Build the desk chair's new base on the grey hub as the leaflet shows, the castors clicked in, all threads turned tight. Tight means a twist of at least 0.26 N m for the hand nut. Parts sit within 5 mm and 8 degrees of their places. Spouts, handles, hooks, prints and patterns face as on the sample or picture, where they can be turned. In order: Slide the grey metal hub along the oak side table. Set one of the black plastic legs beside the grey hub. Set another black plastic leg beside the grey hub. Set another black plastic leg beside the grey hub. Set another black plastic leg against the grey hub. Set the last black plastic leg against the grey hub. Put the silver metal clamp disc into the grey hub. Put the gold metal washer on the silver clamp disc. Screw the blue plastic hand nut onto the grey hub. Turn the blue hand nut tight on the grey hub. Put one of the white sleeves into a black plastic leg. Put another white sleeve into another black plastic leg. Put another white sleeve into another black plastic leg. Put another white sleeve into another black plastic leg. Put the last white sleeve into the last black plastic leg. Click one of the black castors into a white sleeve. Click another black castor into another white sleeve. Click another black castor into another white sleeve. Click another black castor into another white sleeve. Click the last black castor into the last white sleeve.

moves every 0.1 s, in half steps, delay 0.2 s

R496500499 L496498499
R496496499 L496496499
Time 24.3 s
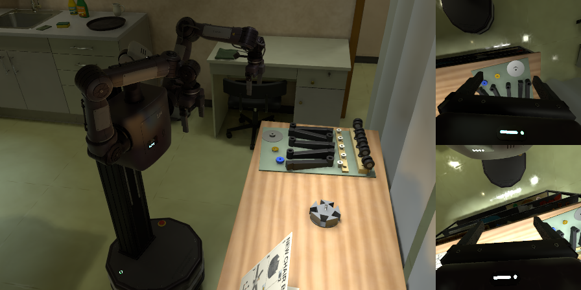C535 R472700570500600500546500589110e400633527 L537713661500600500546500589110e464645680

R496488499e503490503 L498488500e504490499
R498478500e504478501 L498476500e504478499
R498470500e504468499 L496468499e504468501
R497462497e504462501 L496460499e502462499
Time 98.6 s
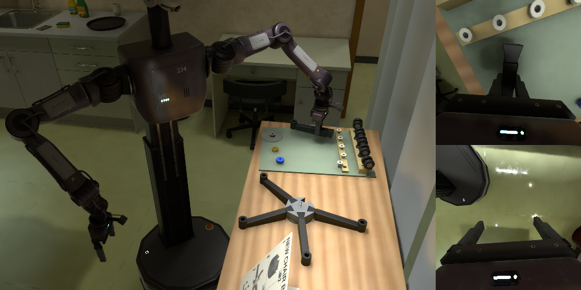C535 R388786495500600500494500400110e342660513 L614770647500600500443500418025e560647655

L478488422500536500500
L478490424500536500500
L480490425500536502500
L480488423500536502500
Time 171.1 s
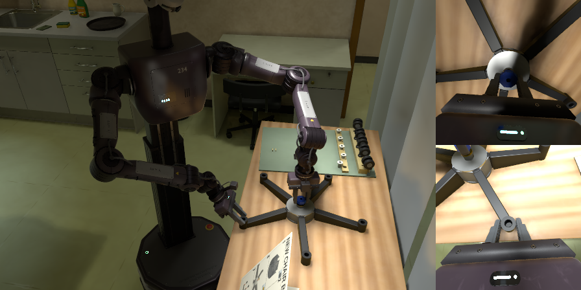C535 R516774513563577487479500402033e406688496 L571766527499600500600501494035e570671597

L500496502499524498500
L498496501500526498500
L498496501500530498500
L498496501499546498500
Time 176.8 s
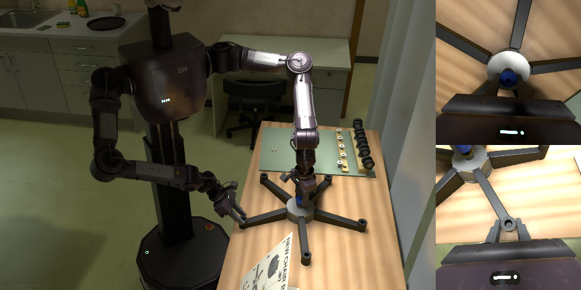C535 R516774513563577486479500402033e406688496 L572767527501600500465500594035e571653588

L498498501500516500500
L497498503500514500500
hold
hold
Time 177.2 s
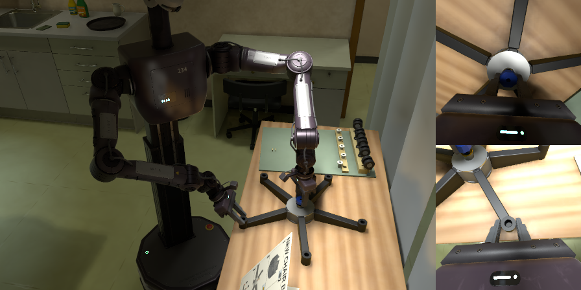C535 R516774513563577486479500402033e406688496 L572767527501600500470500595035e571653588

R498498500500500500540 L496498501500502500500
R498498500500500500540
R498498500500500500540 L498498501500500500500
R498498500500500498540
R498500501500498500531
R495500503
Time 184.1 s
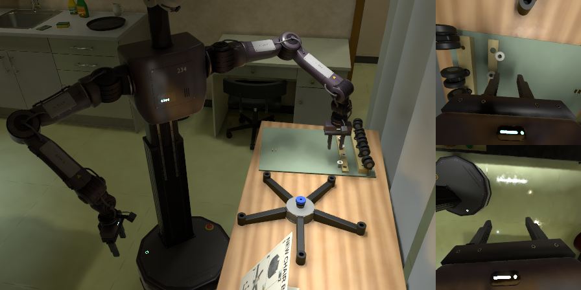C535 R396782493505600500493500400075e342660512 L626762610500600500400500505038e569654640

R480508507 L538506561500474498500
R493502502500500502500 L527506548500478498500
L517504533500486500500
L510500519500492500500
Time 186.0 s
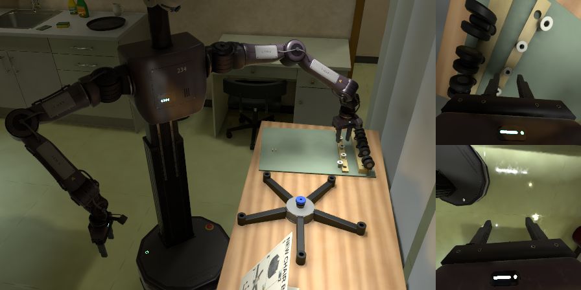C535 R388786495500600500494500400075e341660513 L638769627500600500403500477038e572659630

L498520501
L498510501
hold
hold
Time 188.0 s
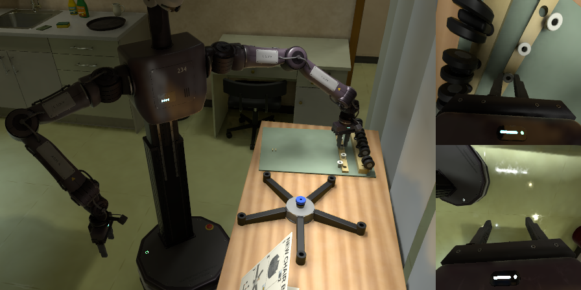C535 R388786495500600500494500400075e341660513 L638772627500600501403500477023e572660629

L417472461500520502500
L404484454500522500500
L399490450500522500500
L399492450500522502500
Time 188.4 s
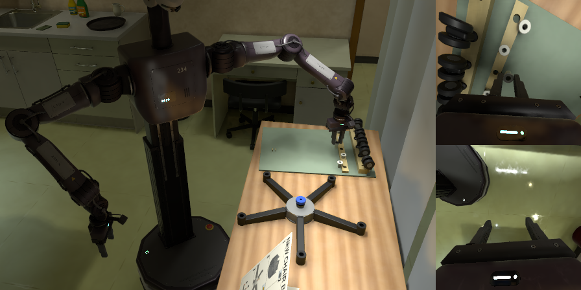C535 R388786495500600500494500400075e341660513 L625766620500600501401500488023e566654646

L399494450500524502500
L399496450498524501500
L397496450498522501500
L397496450500522500500
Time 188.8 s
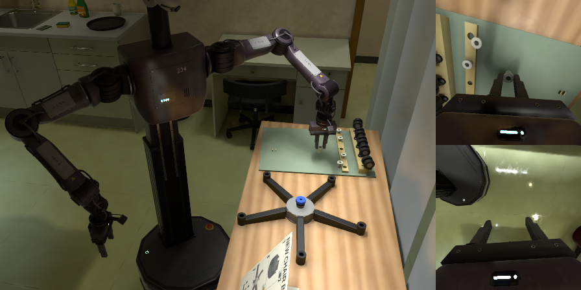C535 R388786495500600500494500400075e341660513 L603764609500600501400500506023e561652655

L399498450500522500500
L399498450500522502500
L401498451500522502500
L401500453500522500500
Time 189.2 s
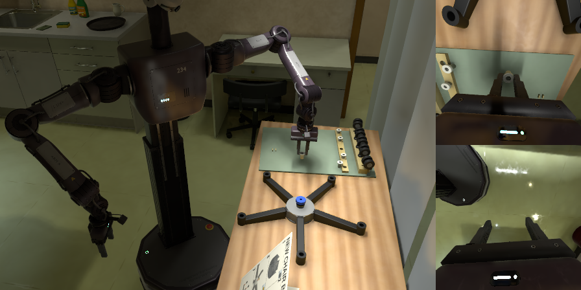C535 R388786495500600500494500400075e341660513 L581764599501600501403500523023e560651655

L402500455500522500500
L407500458500522502500
L423500462500518502500
L437500470500514500500
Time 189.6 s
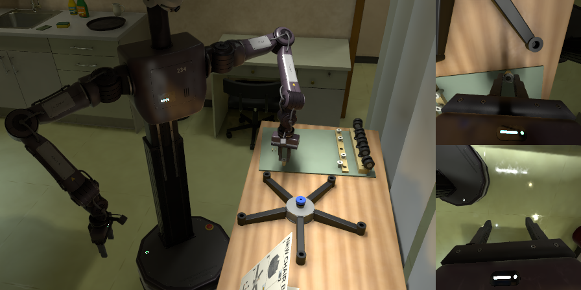C535 R388786495500600500494500400075e341660513 L559764588500600501408500539023e565652648

L457498481500508500500
L476498490500504500500
L488500497
L498500501500502500500
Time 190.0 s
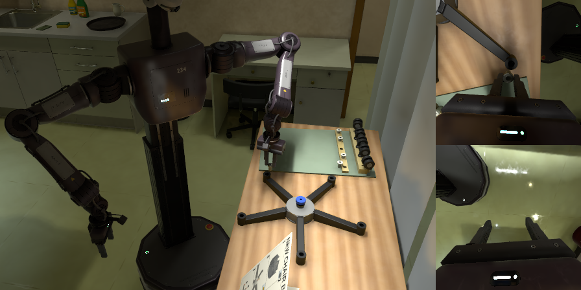C535 R388786495500600500494500400075e341660513 L547764582500600501412500547023e568654641

hold
hold
hold
hold
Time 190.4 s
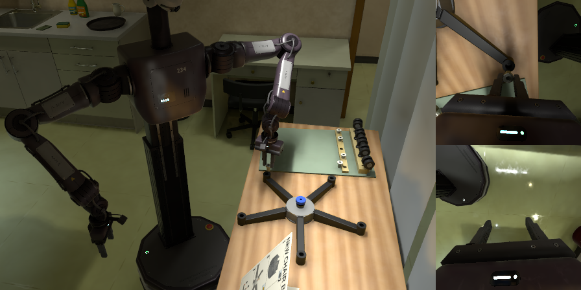C535 R388786495500600500494500400075e341660513 L547764582500600501412500548023e569654640

hold
L501500502
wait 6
L494498492498500501500
L488500483
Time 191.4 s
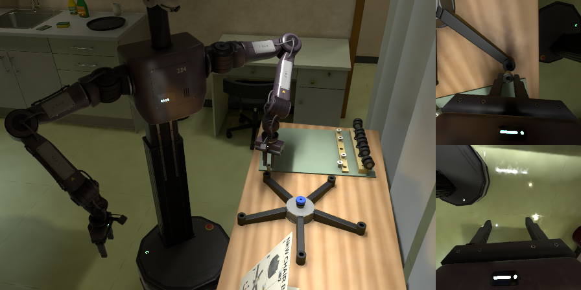C535 R388786495500600500494500400075e341660513 L547764582500600501412500548023e569654641

L488502483
L492506490
L497510497
L500514502
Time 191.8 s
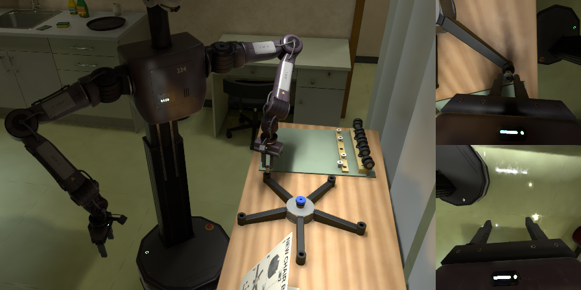C535 R388786495500600500494500400075e341660513 L545765579500600500412500548023e570655637

L499520504
L500524502e507504481
L500526502e507504481
L501526502500498502500e504504483
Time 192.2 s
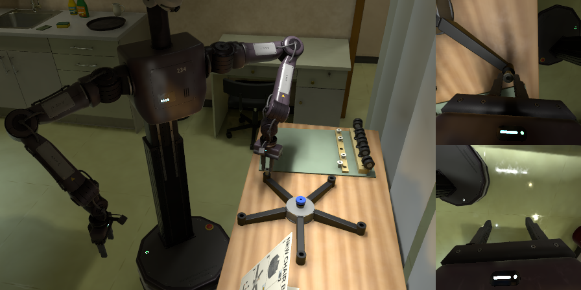C535 R388786495500600500494500400075e341660513 L545768579500600500412500548023e571656635

L501526504
L501522504
L499520504
L499522504
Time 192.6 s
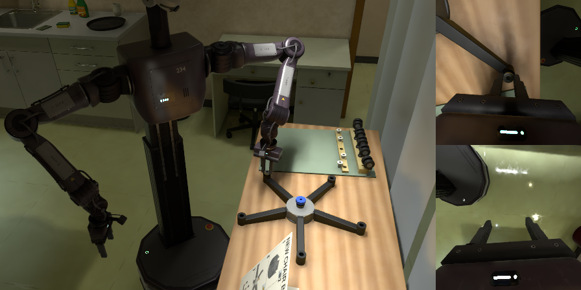C535 R388786495500600500494500400075e341660513 L545771578500600500412500547023e571656633

L499524504
L499528504
hold
hold
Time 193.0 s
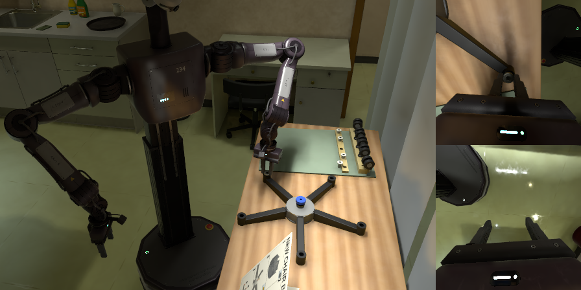C535 R388786495500600500494500400075e342660513 L545772578500600500412500548023e571657632

L501514504
L501502504500500502515
L499500504
R500496502
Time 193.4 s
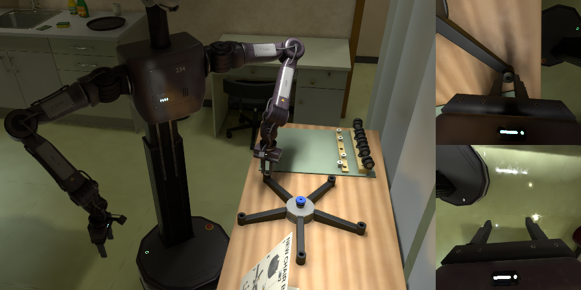C535 R388786495500600500494500400075e341660513 L545772578500600500412500548023e571657633

hold
hold
hold
hold
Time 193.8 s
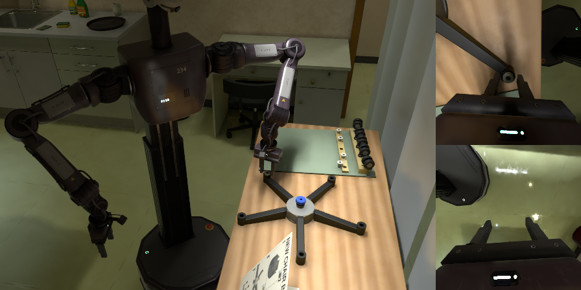C535 R388786495500600500494500400075e341660513 L545772579499600500412500548038e571657633

hold
L500490502500498500500
L501480502500494500500
L509478506500482500500
L517482508502470499500
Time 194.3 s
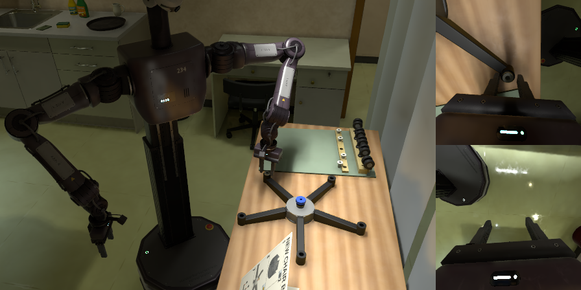C535 R388786495500600500494500400075e341660513 L545770579499600500411499547038e571656634

L522486512502466499500
L527488515500464500500
L529492515500462500500
L529494515502462500500
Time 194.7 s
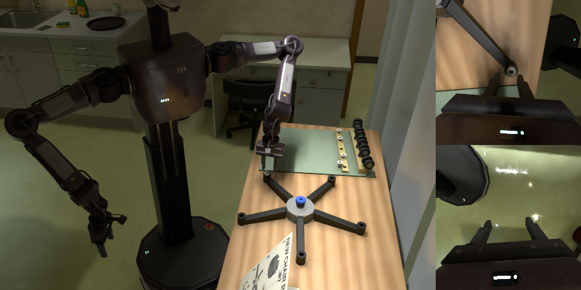C535 R388786495500600500494500400075e341660513 L549767581500600501403500526038e569654640

L529496517502464500500
L529496515500464500500
L529498515500464500500
L527498517500464500500
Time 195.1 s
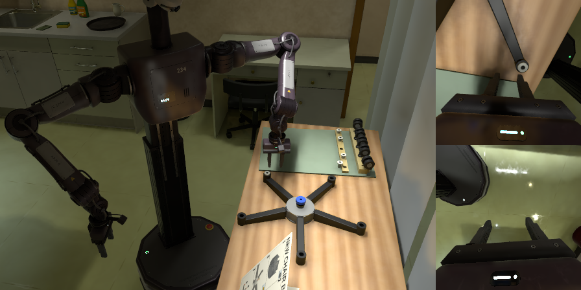C535 R388786495500600500494500400075e341660513 L555765584499600501400499498038e567653644

L527498517500462498500
L529498515500462498500
L529498515498464500500
L529498515498464500500
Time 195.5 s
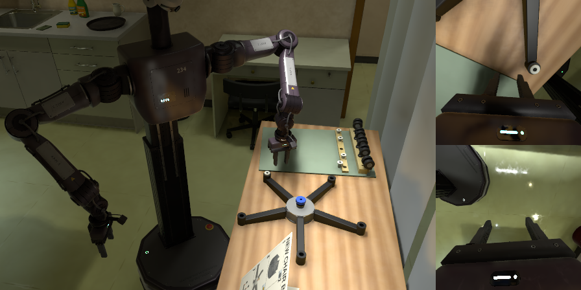C535 R388786495500600500494500400075e341660513 L562765587499600501405500469038e565653647

L529498515500462500500
L527498515500462500500
L529500515499464498500e491502512
L529500515498464500500e491504512
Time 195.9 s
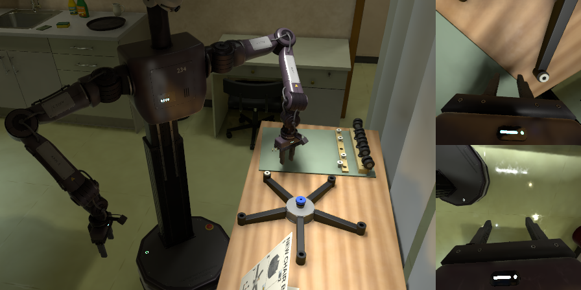C535 R388786495500600500494500400075e341660513 L568765590499600500417499444038e564652650

L529498515500462500500e494502507
L527498515500464500500e497502503
L527500515500464500500
L527500517500464500500
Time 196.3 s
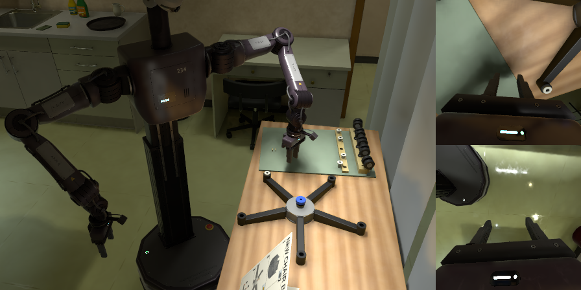C535 R388785495500600500494500400075e341660513 L575765593500600500437499423038e562652653

L529498517500462498500
L529498515500462500500
L527498515500464500500
L529500515500464500500
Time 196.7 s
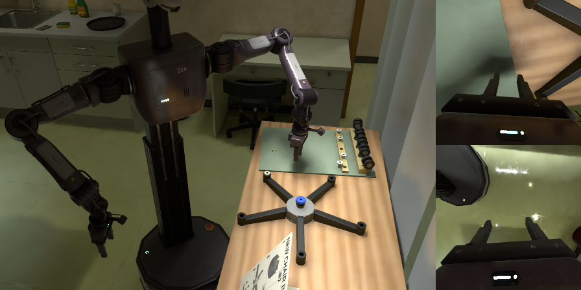C535 R388786495500600500494500400075e341660513 L581765596500600499461500408038e561652654

L527500515500464500500
L527498515500464500500
L527498517500462500500
L527498517500462500500
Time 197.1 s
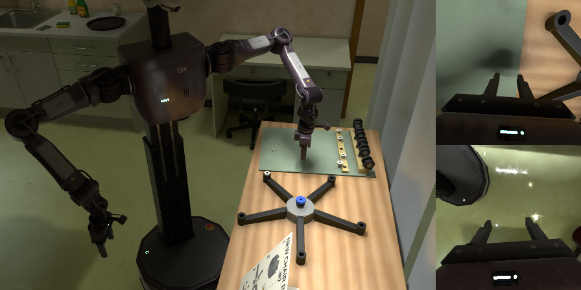C535 R388786495500600500494500400075e341660513 L588765599500600499488499401038e561652654

L529498517500464498500
L526498519500464498500
L526500519500464500500e499506498
L526500519500464500500e498506500
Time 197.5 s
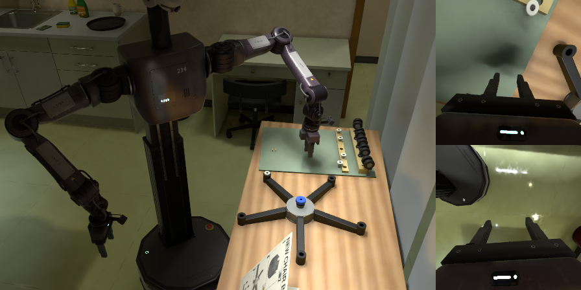C535 R388786495500600500494500400075e341660513 L594765602500600500517500401038e561652654

L526498521500462500500e500504498
L523498522500462500500e500504498
L523498522500464500500
L523498522500464500500
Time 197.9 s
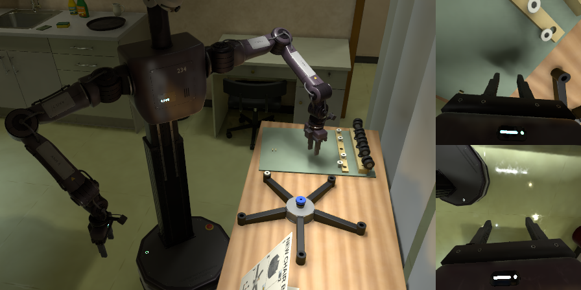C535 R388786495500600500494500400075e341660513 L600765607500600500544500410038e561653654

L521498522500462500500
L521498524500462500500
L520498526500464500500
L520500526500464500500
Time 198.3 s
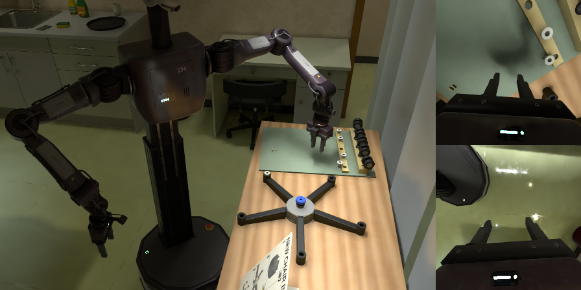C535 R388786495500600500494500400075e341660513 L606765611500600500568500426038e561653654

L518500525500464498500
L518498525500462498500
L518498527500462500500
L517498529500464500500
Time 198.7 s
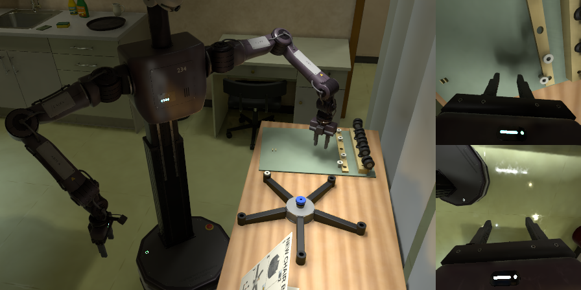C535 R388786495500600500494500400075e341660513 L611765617500600500586500448038e561653654

L516498529500464500500
L516498529500464500500
L516498527500464500500
L516498527500462500500
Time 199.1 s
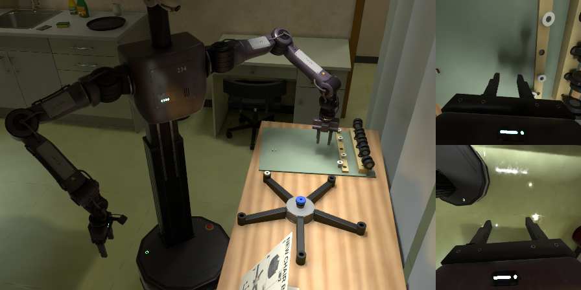C535 R388786495500600500494500400075e341660513 L615765623500600500597500475038e561653654

L516498529500462500500
L516498529500464500500
L516498529500464500500
L516498529500462498500
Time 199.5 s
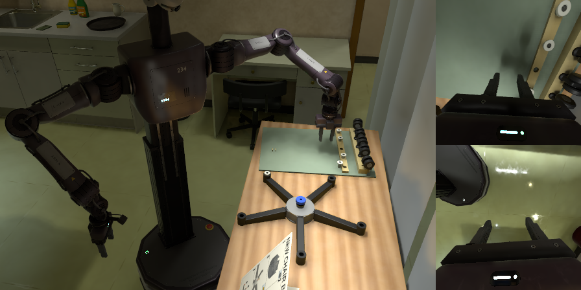C535 R388786495500600500494500400075e341660513 L619765629500600500600500503038e562654653

L516498529500462498500
L516498529498464500500
L516496527498464500500
L516496527498464500500
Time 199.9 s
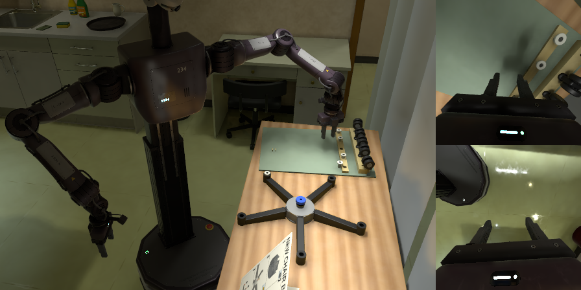C535 R388786495500600500494500400075e341660513 L623765635500600500595500531038e563654652

L516498527497464497500e503494495
L516498527495464497500e501496496
L516498529495464497500e499500498
L516498527495464495500e500496500
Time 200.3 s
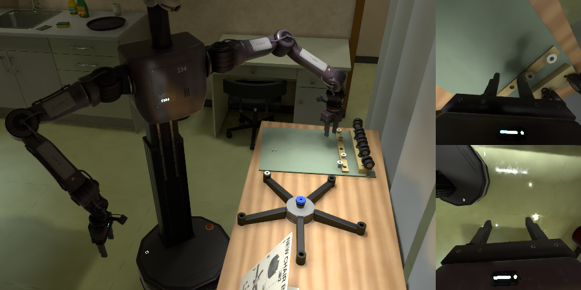C535 R388786495500600500494500400075e341660513 L627765640502600498583500556038e563653651

L516498527497464495500e501496496
L518496527495464495500e500500500
L518496527495464495500e500496498
L516498529498462493500
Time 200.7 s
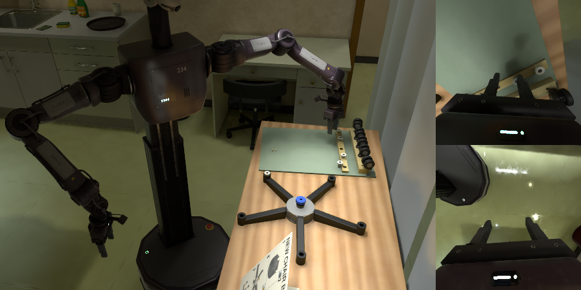C535 R388786495500600500494500400075e341660513 L631765646506600496564500577038e563653650

L516498527498464493500
L518496527496464493500
L518498527496464493500
L517498529498464491500e502496499
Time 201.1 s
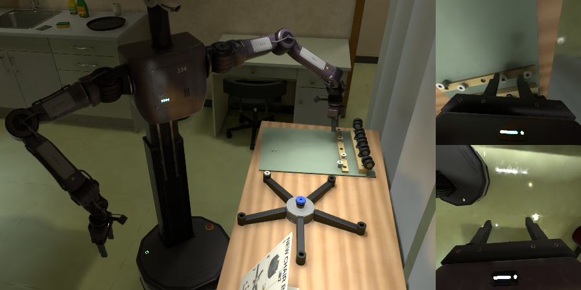C535 R388786495500600500494500400075e341660513 L636765652511599495540500592038e563653651

L516498527498464491500e503494497
L514496526498466491500e503494497
L513496522500472494500
L510498519501478494500
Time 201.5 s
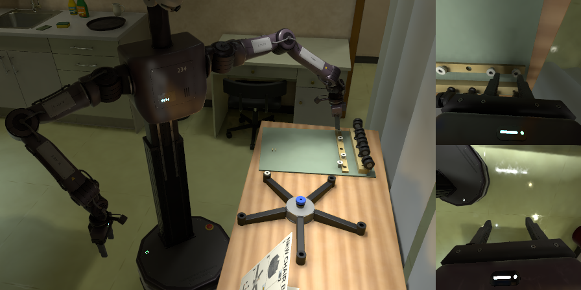C535 R388786495500600500494500400075e341660513 L640765658518598497513500599038e564652650

L505498512499486496500
L502498509499492498500
L500496506500496498500
hold
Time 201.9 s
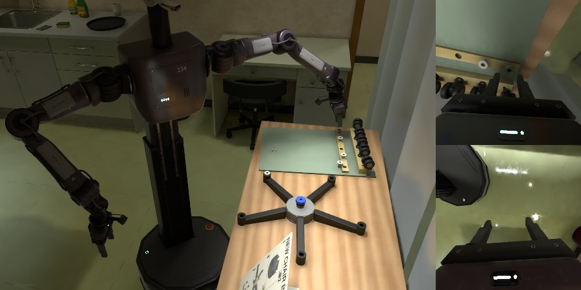C535 R388786495500600500494500400075e342660513 L642765661522598500499500600038e564652649

L498498500
hold
hold
hold
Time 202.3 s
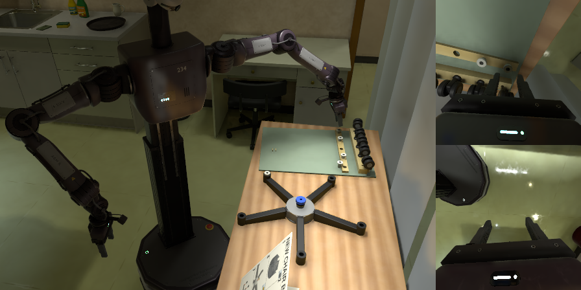C535 R388786495500600500494500400075e342660513 L643765661523597501498500600038e564652649

hold
L496498501
L494496500
hold
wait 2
